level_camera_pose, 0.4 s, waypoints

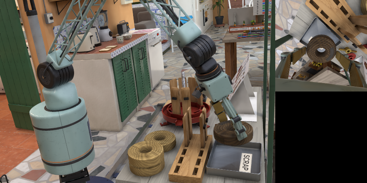R 298 534 990, 33 94 7, -17 -2 98, 137. Base. Camera 690, -4 33 94, 99 13 0
R574634498533594507483498598137 B500500500

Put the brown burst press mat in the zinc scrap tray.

R575642496534594505484500599128
